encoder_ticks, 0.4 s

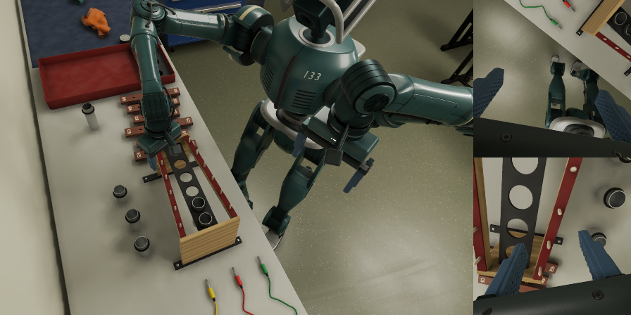R joints 109 33 -110 93 -74 80 -35, 489 -146 258, 0 0 -100, 100 1 0, 62. L joints 152 42 -122 89 -47 105 -140, 401 249 523, 0 0 -100, 0 -100 0, 110. Torso joints 436. Base. Camera 820 317 1029, -50 -32 -80, -65 76 10
3289,2420,793,3107,1205,2958,1653,62,3777,2523,660,3064,1510,3242,458,110,436,0,0,2048

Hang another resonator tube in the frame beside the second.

3305,2606,748,3145,1166,2968,1510,62,3777,2523,660,3062,1510,3243,457,110,435,0,0,2048
